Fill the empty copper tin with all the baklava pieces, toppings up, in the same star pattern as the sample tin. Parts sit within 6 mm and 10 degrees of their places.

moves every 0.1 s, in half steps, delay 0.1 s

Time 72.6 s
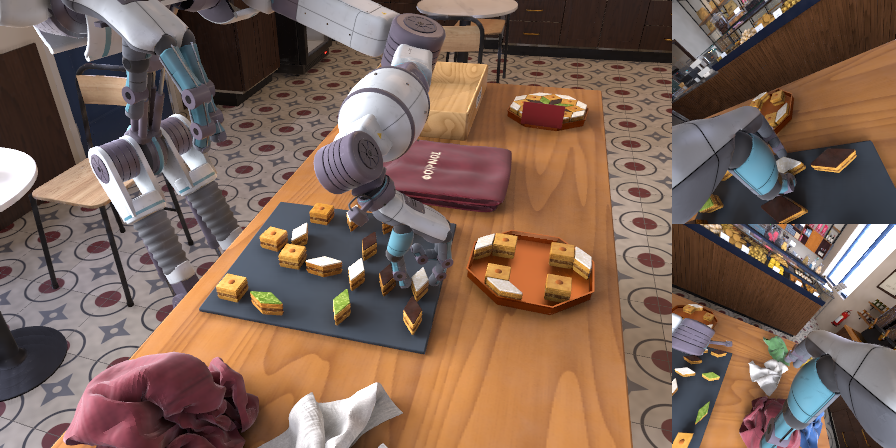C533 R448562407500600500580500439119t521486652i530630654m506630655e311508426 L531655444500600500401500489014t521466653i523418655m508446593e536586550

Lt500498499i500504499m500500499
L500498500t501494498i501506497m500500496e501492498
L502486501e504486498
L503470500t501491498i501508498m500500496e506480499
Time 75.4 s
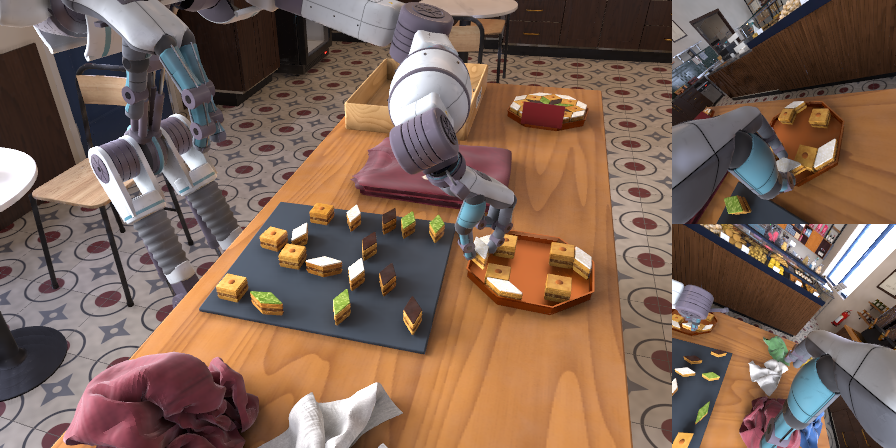C533 R448562407500600500580500439119t521486652i530630654m506630655e311508426 L560648456500600500409500458012t521466653i523422655m509444581e541582557

L500526500t501494499i501505499e498506499
L500522500t500498500i500502500
L502516501t500501500i500499500
hold
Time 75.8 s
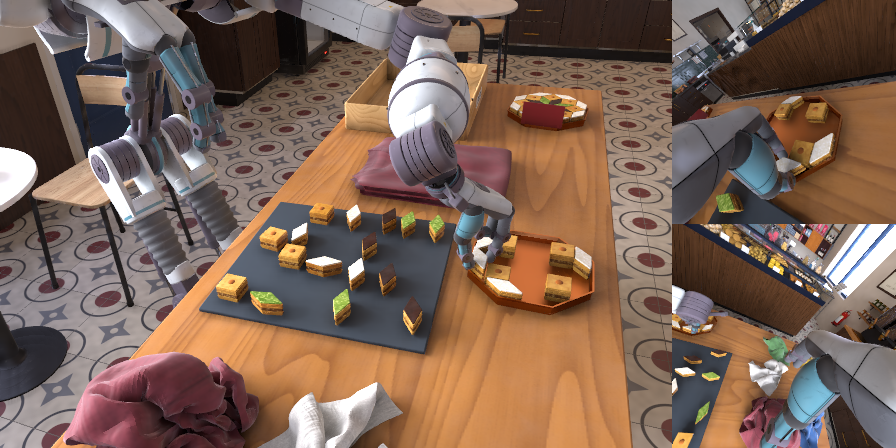C533 R448562407500600500580500439119t521486652i530630654m506630655e311508426 L560653455500600500409500458013t521466653i523421655m509444581e540583557

Lt500501500
Lt500501500i500499500
Lt500503500i499497500
Lt500505500i499495500
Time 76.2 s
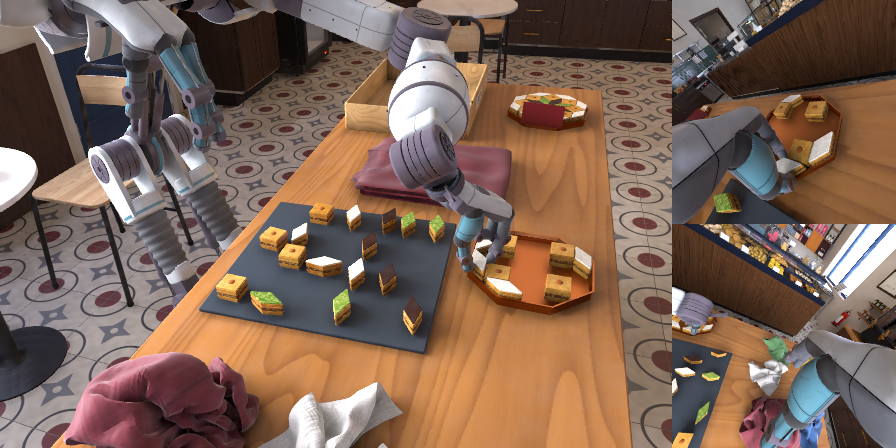C533 R448562407500600500580500439119t521486652i530630654m506630655e311508426 L560654455500600500409500458015t521468654i523420655m509444581e540584557

Lt500503500m500500502
L500498500t501500500
L500494500m500503506
L500486500t500498500m500501505
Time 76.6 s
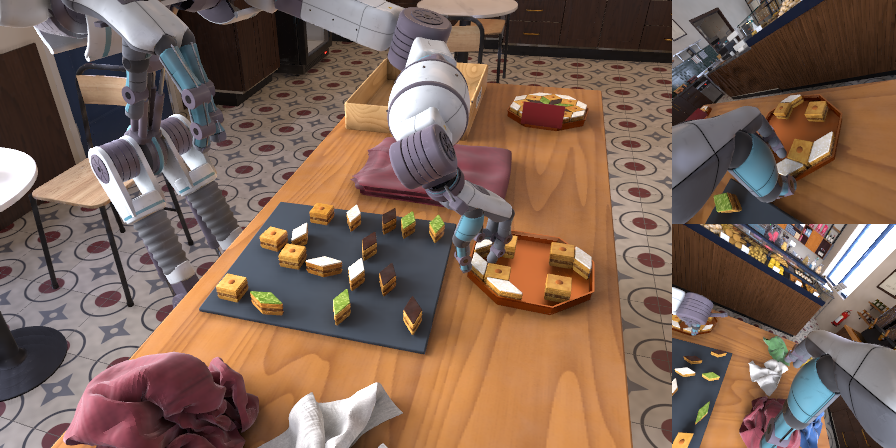C533 R448562407500600500580500439119t521486652i530630654m506630655e311508426 L560654455500600500409500458021t521471654i522415655m509444582e540584557

L500474500
L491468508500504500500t500501500i500498500m500500503
L475470521500514500500m500500503
L456478536500526500500e526486551
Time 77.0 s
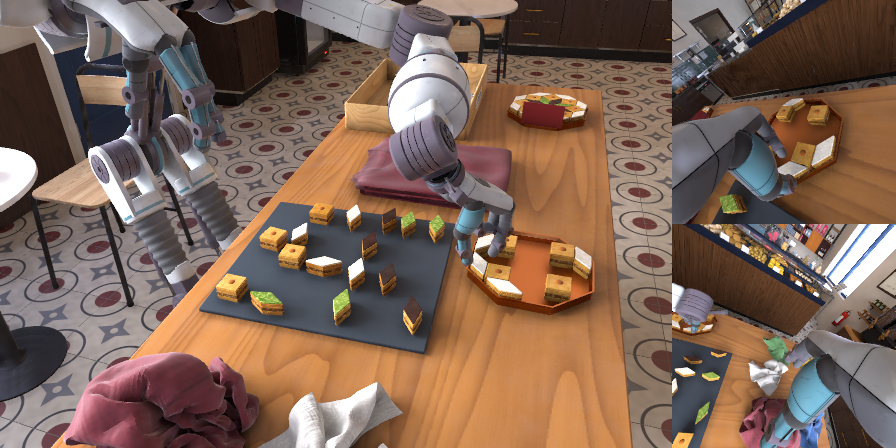C533 R448562407500600500580500439119t521486652i530630654m506630655e311508426 L559650456500600500409500458019t521470654i522415655m509446587e541582558

L441480548500534500500m500500503e529484567
L430482559500540500500m500500503e528486574
L423488564500540500500i500501499e526490577
L419494566500542500500m500499502e522492574
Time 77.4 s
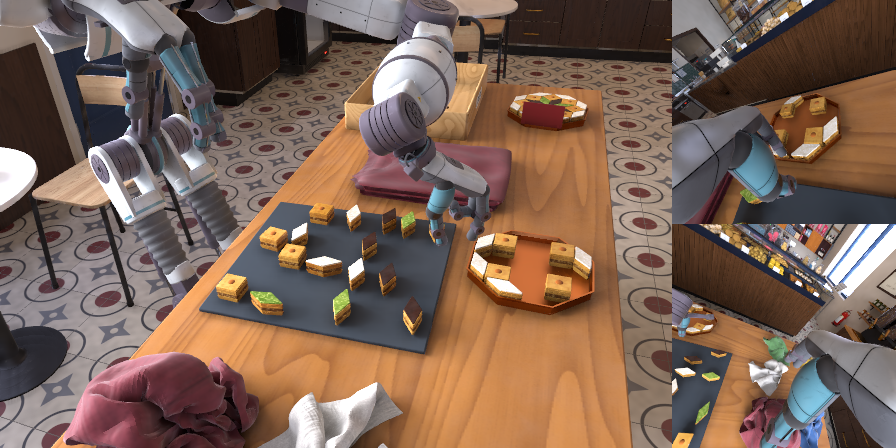C533 R448562407501600500580500439119t521486652i530630654m506630655e311508426 L548645465501600500402501480021t521471654i522413655m509446591e546579570

L416496566500542503500e521492570
L418496567500540503500e517492568
L418498567502540501500e514492565
L418496567502542501500e510492562
